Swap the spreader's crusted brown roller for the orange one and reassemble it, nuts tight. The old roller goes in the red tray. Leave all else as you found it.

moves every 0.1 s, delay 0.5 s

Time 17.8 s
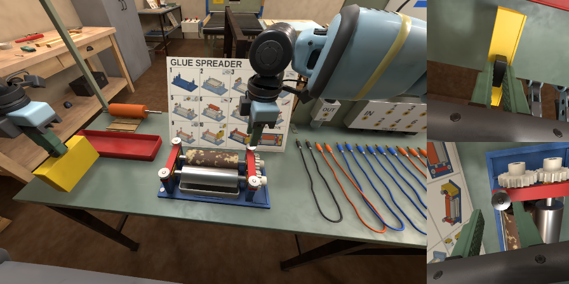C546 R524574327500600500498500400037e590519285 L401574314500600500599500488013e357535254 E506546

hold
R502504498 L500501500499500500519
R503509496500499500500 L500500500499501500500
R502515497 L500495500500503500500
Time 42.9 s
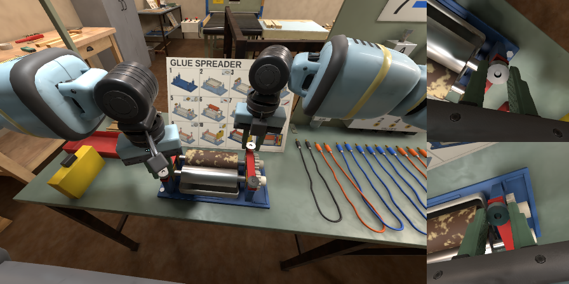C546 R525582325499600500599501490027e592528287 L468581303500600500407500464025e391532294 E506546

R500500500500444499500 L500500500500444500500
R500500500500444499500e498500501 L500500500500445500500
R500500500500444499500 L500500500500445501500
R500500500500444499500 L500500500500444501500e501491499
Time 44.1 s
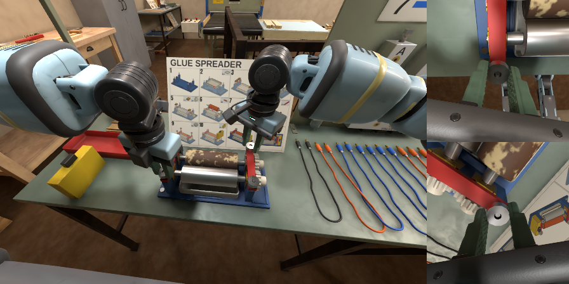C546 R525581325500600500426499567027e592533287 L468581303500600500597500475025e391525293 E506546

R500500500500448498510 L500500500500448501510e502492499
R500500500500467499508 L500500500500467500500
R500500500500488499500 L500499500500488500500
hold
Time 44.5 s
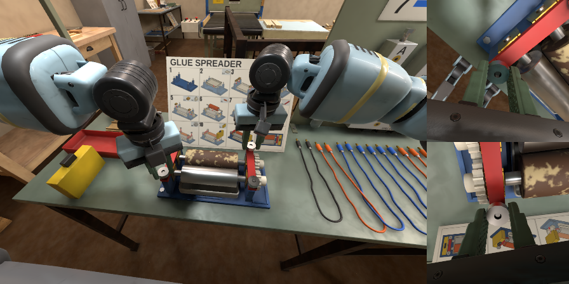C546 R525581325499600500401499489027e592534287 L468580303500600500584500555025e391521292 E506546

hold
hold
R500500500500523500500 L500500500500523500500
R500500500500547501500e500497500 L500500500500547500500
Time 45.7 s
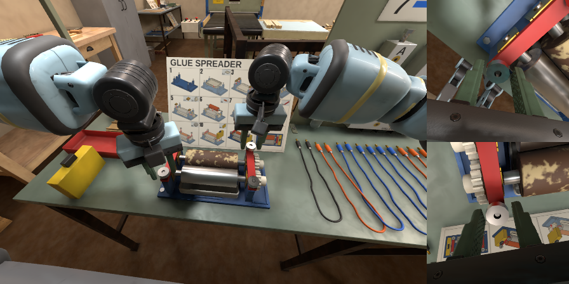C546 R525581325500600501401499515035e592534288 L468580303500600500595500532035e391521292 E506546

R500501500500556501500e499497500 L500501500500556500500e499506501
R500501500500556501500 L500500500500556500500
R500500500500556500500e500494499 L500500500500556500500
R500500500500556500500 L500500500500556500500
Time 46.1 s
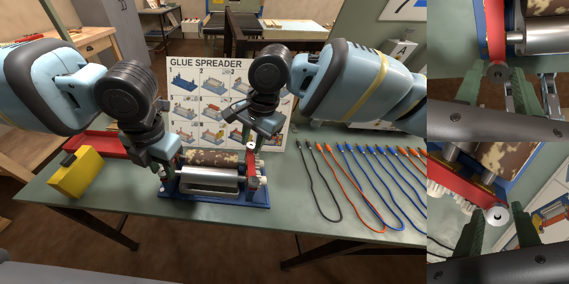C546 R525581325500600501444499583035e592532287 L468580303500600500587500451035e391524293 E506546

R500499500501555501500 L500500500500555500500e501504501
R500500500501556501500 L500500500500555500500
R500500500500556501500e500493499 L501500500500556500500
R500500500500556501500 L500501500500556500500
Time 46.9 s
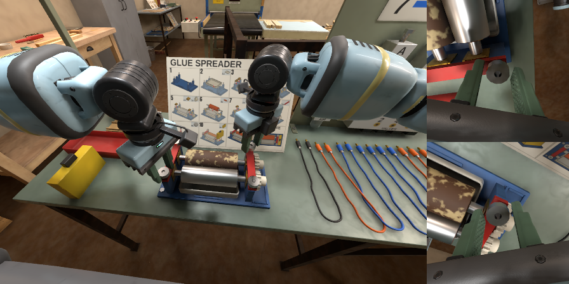C546 R525581325500600501589500546035e592530287 L468580303500600500443500418035e391530294 E506546

R500500500501556500500 L500500500500555500500
R500501500501556501500e500495499 L500501500499556500500e500505501
R500500500501556501500 L500500500500556500500
R500499500500552501500 L500500500500552500500
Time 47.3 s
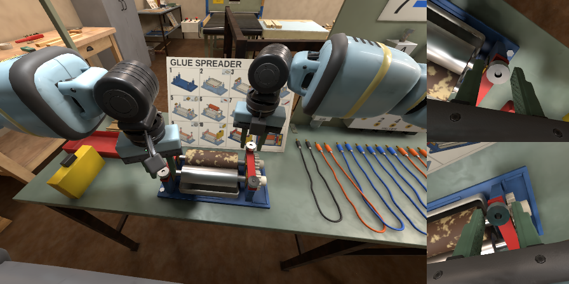C546 R525581325500600500594500466035e591527287 L468580303500600500401500488035e391532295 E506546

R500500500500532501500e500496499 L500500500500533500500
R500500500500512500500
hold
R500500500500499500465 L500500500500500500465
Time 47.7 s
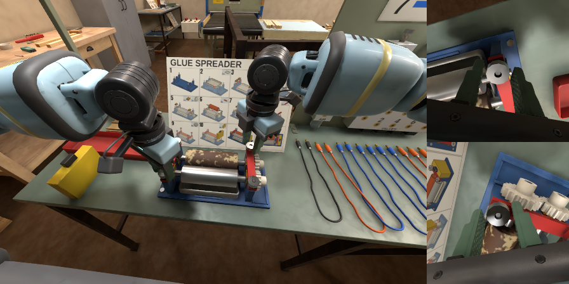C546 R525581325500600501537500407035e591525286 L468581303500600500425500566035e392534295 E506546

L500500500
R500500500500500500500
hold
R500500500500496500500 L500500500500496500500
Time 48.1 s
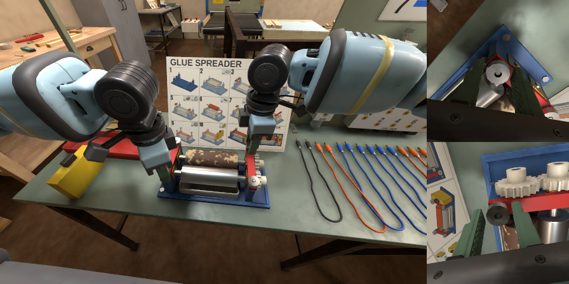C546 R525581325500600500498500400035e591523286 L468580303500600500456500590035e392536295 E506546

R500500500500477500500 L500500500500477500500e498496499
R500500500500456500500 L500500500500456500500
R500500500500446499500 L500500500500446500500e500493499
R500500500500444499500 L500500500500444500500
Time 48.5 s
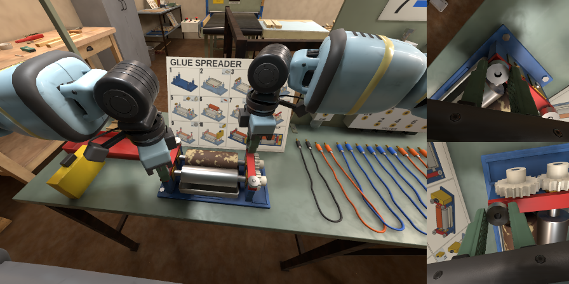C546 R525581325500600500498500400026e591523286 L468580303500600500456500590027e392536295 E506546

R500500500499444499500e499503501 L500500500500444500500
R500500500499445499500 L500500500500444500500
R500500500499444499500 L500500500500444500500e500494499
R500500500499444499500 L500500500500444500500
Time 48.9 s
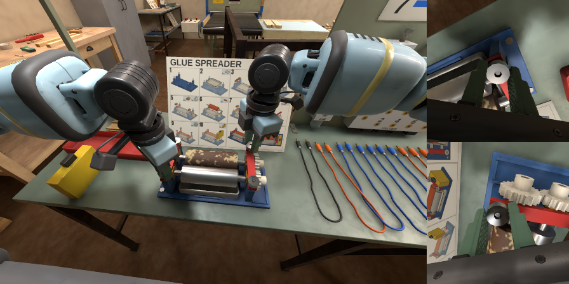C546 R525581325500600500541501409026e591524286 L468580303500600500422500562026e392535295 E506546

R500500500499444498500e499503501 L500500500501444501500e502493500
R500500500500445498500 L500500500500445501500
R500500500500444498500 L500500500500444500500e501494499
R500500500500444498500 L500500500500444500500
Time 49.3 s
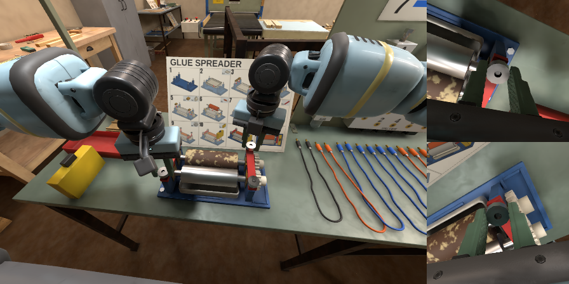C546 R525581325499600501595501469026e592527286 L468580303500600500401500483026e391533295 E506546

R500500500500444498500 L500500500500444500500e499492498
R500500500500444499500e499503501 L500500500500444500500
R500500500500444499500 L500500500500445500500
R500500500500445499500e500501500 L500500500500445500500
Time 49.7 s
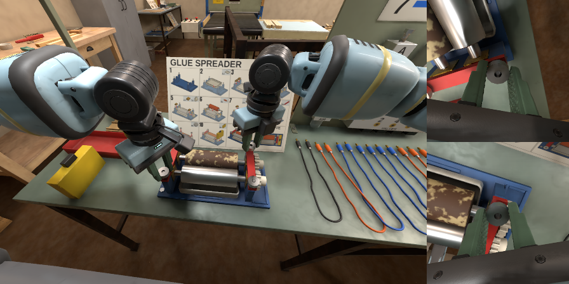C546 R525581325499600500587501550026e592529287 L468580303500600500446500416026e391530294 E506546

R500500500500445499500 L500500500500444500500
R500500500500444499500 L500499500501444501500
R500500500500444499500e499501501 L500499501500444501500e501491499
R500500500500444499500 L500499501500444500500
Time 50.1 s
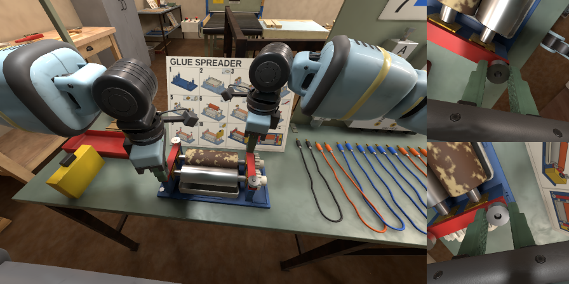C546 R525581325499600500520500598026e592531287 L468580303500600500527500404026e391527293 E506546

R500500500500444499500 L500500501501444500500
R499500500500444499500 L500500501501444501500e501493499
R500500500500444499500 L500500500500444500500
R500500500499444499500e500500500 L500499500500445500500e501492498
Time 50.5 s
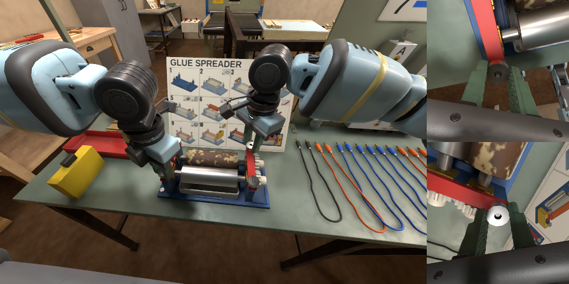C546 R525581325500600500441500581026e592533287 L468580303500600500589500455026e391525293 E506546

R500500500499444499500 L500499500500444500500
R500499500500448500500 L500499500500448500500e502492498
R500498500500468500500 L500499500500467500500
R500497500500489500500 L500497500
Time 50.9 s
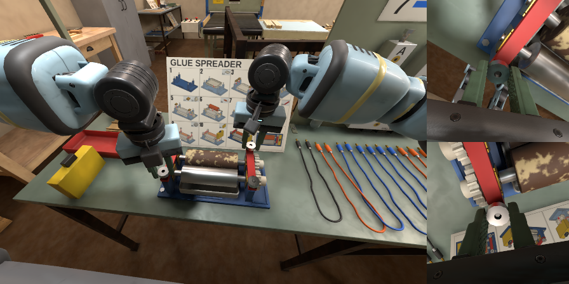C546 R525581325500600501401500510026e592534288 L468580303500600500593500536026e392522293 E506546

hold
hold
hold
R500494500500501500500 L500493500
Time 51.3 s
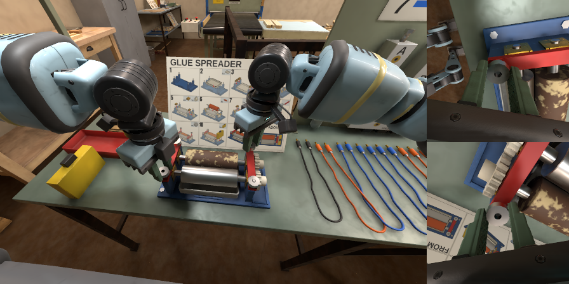C546 R525581325500600501422500438026e592535288 L468580303500600500541500591026e392519292 E506546

R502487500500504500500 L498487500500504500500
R510485497500518500500 L490485500500519500500
R521488494500534500500e519491490 L481488499500534500500
R533493492500543500500e528493485 L471494499500544500500e474521488
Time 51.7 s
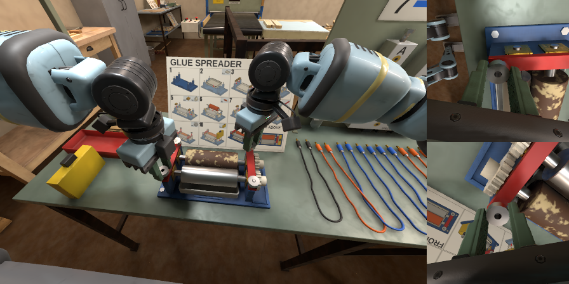C546 R525580325500600500424500435026e592535288 L468579303500600500538500593026e392518291 E506546

R540497490500547501500e534497481 L463498499500547500500e468527483
R542501489500548501500e535500479 L460502498499548501500e468527480
R541499490500547500500e531498478 L462501498500547501500
R539503490500548500500e529502478 L466506498500548501500
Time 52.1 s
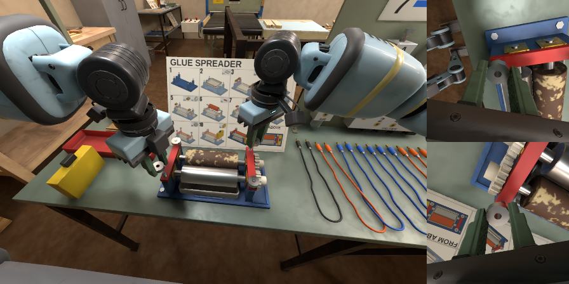C546 R528575325500600500413500450026e593533287 L465574303500600500555500584026e390517290 E506546

R534509491500549500500e524502479 L472512499500550500500
R528519493500551500500 L478521499499552500500
R519528496500552500500 L486529500500553500500
R510539497500553501500 L493538500500553501500
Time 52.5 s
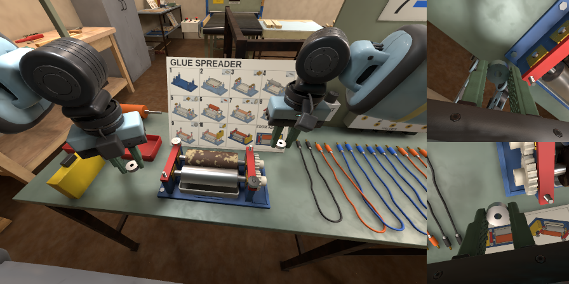C546 R545574320500600501402499518026e607531279 L449574303500600500596500528026e377526283 E506546

R504544499500552501500e503516498 L497541500500553501500
R501543500500548500500 L499540500500549500500
R500535500500539500500 L500533499500540499500
R500525500501526500500 L500523499500527500500
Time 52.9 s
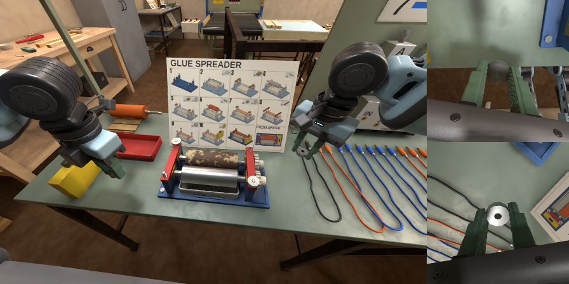C546 R558580317500600501440500580026e618533270 L438581303500600500589500455026e368533274 E506546

R500516500501512500500 L500515499500512500500
R500509499 L500509500
R500503500 L500504500
L500501500500500500500
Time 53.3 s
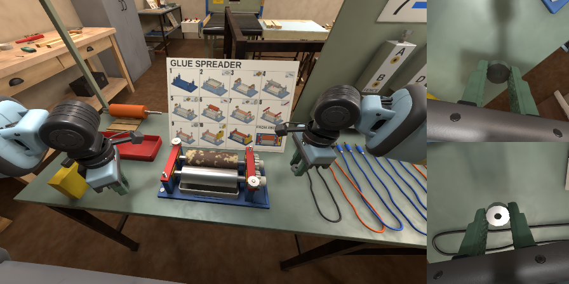C546 R560599317500600500510500600026e620540268 L437598303500600500535500406026e366541272 E506546

hold
hold
R500501500500500500510 L500501500500500500511
hold
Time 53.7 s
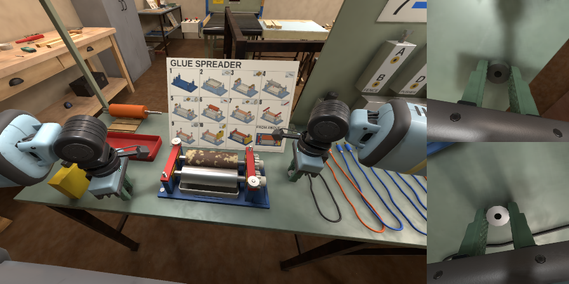C546 R560605317500600500526500596026e620544269 L437604303500600500519500402026e366545272 E506546

hold
hold
R500496500500501500500 L500496500500501500500
R500489500500504500500 L500489500500503500500
R500479500500513500500 L500478500500513500500
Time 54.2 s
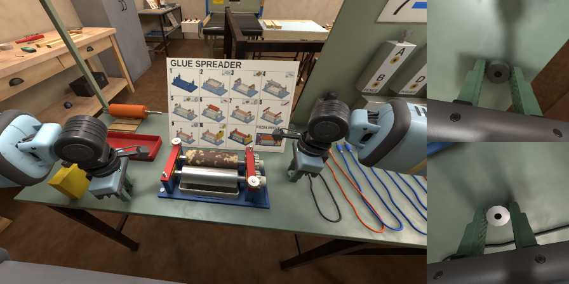C546 R560605317500600500526500597036e620544269 L437604303500600500519500402037e366545272 E506546

R500467501500529500500e500482500 L500465501500529500500e499484500
R499458500500542501500e499477500 L501457501500542500500e502480502
R497454499500548501500e497478501 L503454502500548500500
R493459497501549500500e496480502 L507459506499549500500
R485469493500548500500e493483506 L514470513499549500500
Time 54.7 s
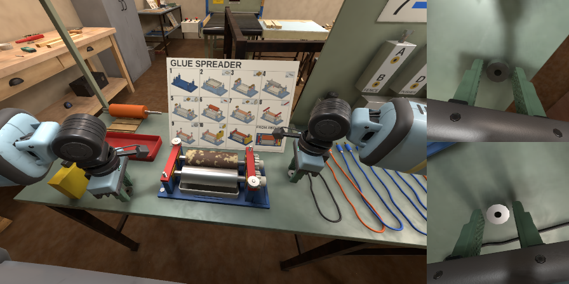C546 R560603316500600500529500596036e620544268 L437602303500600500517500401037e366544272 E506546

R477479489500547500500e490481506 L521481518499548500500
R469488486501546500500e485470507 L528489524500546500500
R465496483500545501500e482474509 L531497527500545500500
R463498481500545501500e481482511 L533500528500545500500
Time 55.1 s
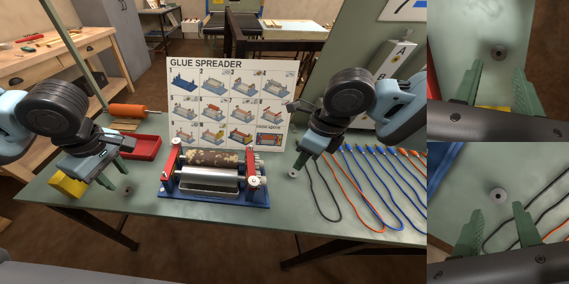C546 R560586316500600500575500566036e620535268 L438585303500600501461501408037e367536273 E506546

R462500481500544501500e478486513 L534501528500544500500
R461501481500544501500e474477511 L534501529500544500500
R459500481501545501500e469467508 L534501530501545500500
R465503483501544501500e470467504 L530504526501544499500
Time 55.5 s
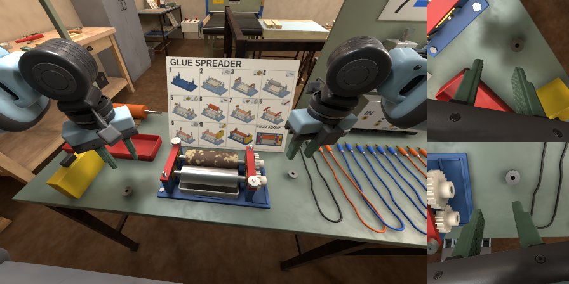C546 R550575312501600500600499502036e615525271 L446574310500600500410500456037e375532282 E506546

R475511487500540501500e476480504 L522512519500540499500
R485515493500529501500 L514517512500529500500
R493516497500514501500 L506517506501514500500
R499512499 L501512501
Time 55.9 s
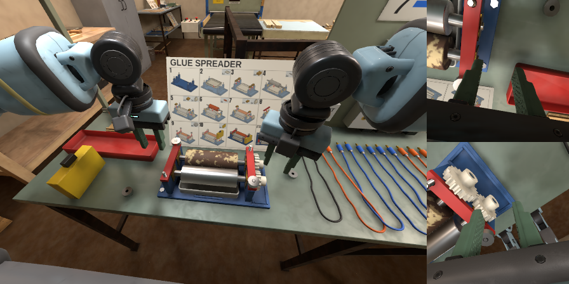C546 R534576303500600500580500440036e605516276 L461574322499600499402500521037e390532294 E506546

L499505500
R500501500
hold
hold
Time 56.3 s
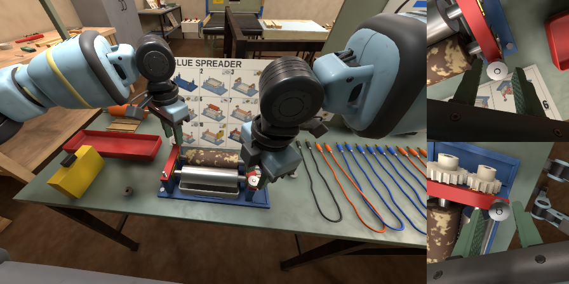C546 R523578298501600500538500408036e594507278 L471577330500600499426500568037e401535300 E506546

R501500500
R501501500500500500464 L500499500500500500463
hold
hold
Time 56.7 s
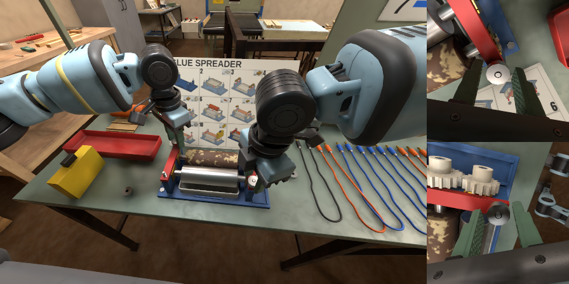C546 R522582298500600500532500405036e594508279 L471581331500600500431500573037e401536300 E506546

hold
R500500500500496500500 L501500500500496500500
R500500500500477500500 L501500500500477500500
R500500500500456499500e502508503 L501500500500456500500
R500500500500446499500 L500500500500446500500
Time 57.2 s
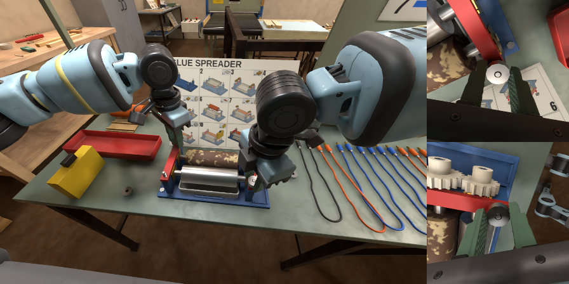C546 R522583297500600500532500405026e594508279 L471581331500600500431500573027e401536300 E506546

R500500500499444499500 L500500500501444500500e501495500
R500500500499444499500 L500500501501444500500
R500500500500444499500e501510503 L501500501501444500500
R500500500500444499500 L501500501501444500500
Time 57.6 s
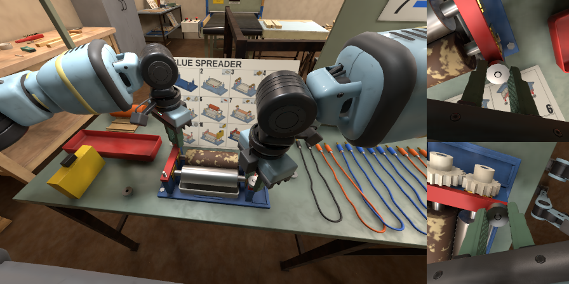C546 R522583297500600500545500411025e595510279 L471581331500600500421500562027e401536300 E506546

R500500500500445499500e500507503 L501500501501444500500e499496501
R500500500500444498500 L500500501501444500500
R500500500500444498500 L500500501501445500500
R500500500500444498500e499507503 L500500501501444500500e500495500
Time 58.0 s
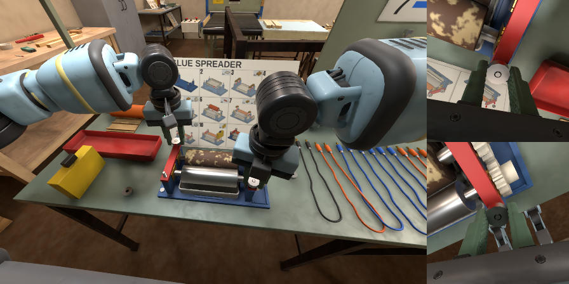C546 R522583298500600500596501472025e596515281 L471581331500600500401500485027e401536300 E506546

R500500500500445499500 L501500501501444500500
R500500500500444499500 L501500501501444500500
R500500500500444499500e499506502 L500500501501444500500e501496500
R499500500500444499500 L500500501501444500500
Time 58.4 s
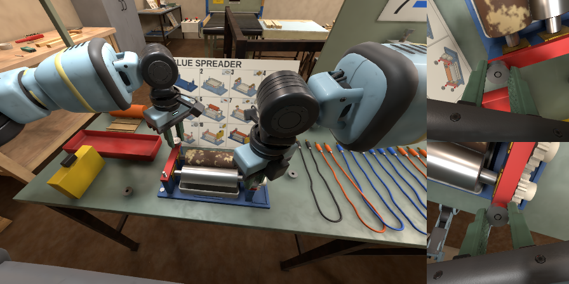C546 R522583298499600500585501553025e597519282 L471581331500600500445500416027e401535300 E506546

R499500500500444499500 L500500501501444501500
R499500500500444499500e500506502 L500500501501445501500e501494500
R500500500500444499500 L501500501502444501500
R499500500500444499500 L501500501502444501500
